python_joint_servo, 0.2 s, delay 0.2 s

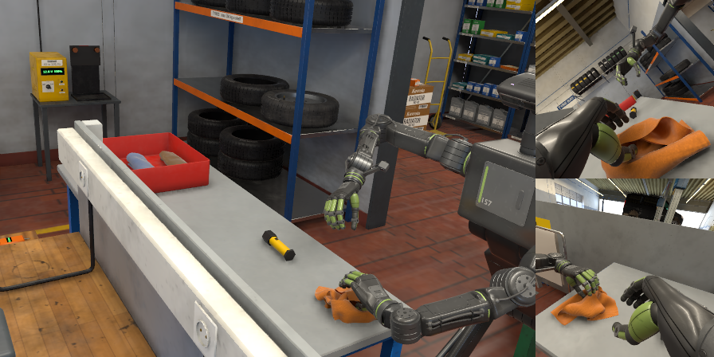R joints 109 82 -120 125 66 -22 57, 461 -233 1012, 18 51 -84, 96 10 26, 40, tips 15 19 124, 21 74 125, 4 74 125, -13 75 121, -28 77 109. L joints 58 2 -43 28 123 -80 -100, 551 -63 901, -10 -73 -68, 9 67 -73, 42, tips 15 -18 125, 21 -75 125, 4 -75 126, -13 -75 122, -28 -78 109. Torso joints 427. Base. Camera 1433 808 1670, -51 -78 -36, -85 52 8
right.servo_j([1.909, 1.437, -2.089, 2.173, 1.147, -0.390, 0.994])
right.gripper.move(0.040)
right.move_thumb(0.015, 0.019, 0.124)
right.move_index(0.021, 0.074, 0.125)
right.move_middle(0.004, 0.074, 0.125)
right.move_ring(-0.013, 0.075, 0.121)
right.move_little(-0.028, 0.077, 0.109)
left.servo_j([1.007, 0.042, -0.745, 0.493, 2.143, -1.395, -1.743])
left.gripper.move(0.042)
left.move_thumb(0.015, -0.018, 0.125)
left.move_index(0.021, -0.075, 0.125)
left.move_middle(0.004, -0.075, 0.126)
left.move_ring(-0.013, -0.075, 0.122)
left.move_little(-0.028, -0.078, 0.109)
torso.move(0.427)
base.move(0.000, 0.000, 0.000)

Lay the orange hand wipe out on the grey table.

right.move_little(-0.027, 0.077, 0.109)
left.servo_j([1.014, 0.012, -0.744, 0.460, 2.135, -1.386, -1.758])
left.move_thumb(0.015, -0.019, 0.124)
left.move_index(0.021, -0.074, 0.125)
left.move_ring(-0.013, -0.074, 0.122)
left.move_little(-0.028, -0.077, 0.109)
